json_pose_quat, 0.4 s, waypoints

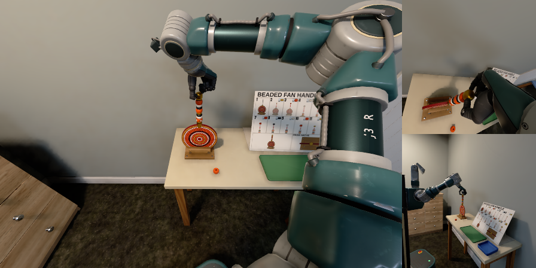R 557 -232 313, 0 1 -100, 52 -85 -1, 11, tips 18 28 106, 18 64 108, 6 44 71, -10 40 63, -21 39 57. Base. Head -25 42. Camera 129 -39 554, 67 -31 -67, -42 -91 0
{"arm": {"position": [0.557, -0.232, 0.313], "rotation": [0.004, -0.962, -0.271, 0.000], "gripper": 0.011, "thumb": [0.018, 0.028, 0.106], "index": [0.018, 0.064, 0.108], "middle": [0.006, 0.044, 0.071], "ring": [-0.010, 0.040, 0.063], "little": [-0.021, 0.039, 0.057]}, "base": [0.000, 0.000, 0.000], "head": [-0.437, 0.732]}

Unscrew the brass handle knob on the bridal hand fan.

{"arm": {"position": [0.558, -0.232, 0.314], "rotation": [0.001, -0.737, -0.676, -0.001], "gripper": 0.000, "thumb": [0.018, 0.035, 0.104], "index": [0.019, 0.055, 0.104], "middle": [0.006, 0.044, 0.066], "ring": [-0.010, 0.040, 0.058], "little": [-0.021, 0.039, 0.054]}, "base": [0.000, 0.000, 0.001], "head": [-0.435, 0.733]}
